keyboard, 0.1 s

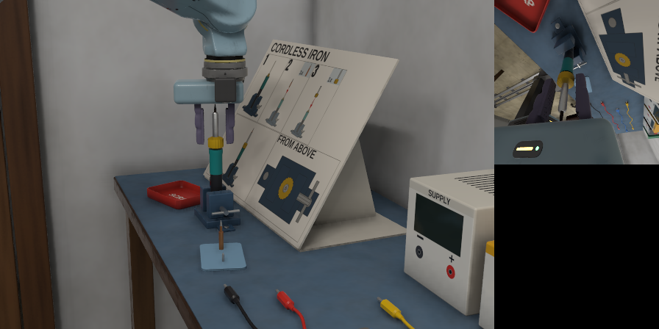R -34 220 1008, 0 100 -1, 100 0 5, 34. Camera 359, 0 26 97, 100 0 0

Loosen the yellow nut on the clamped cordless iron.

> a2 s3 e13 l1
